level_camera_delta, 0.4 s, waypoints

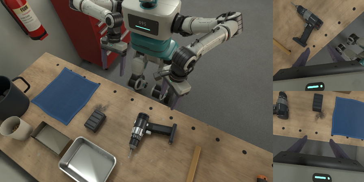R -171 663 559, -17 94 -31, -87 0 49, 101. L 103 656 361, -10 99 -5, -43 0 90, 79. Camera 804, -6 84 53, 100 7 0

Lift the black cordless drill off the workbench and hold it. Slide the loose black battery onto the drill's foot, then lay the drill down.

R461529382469500518500 L485518432492556507500
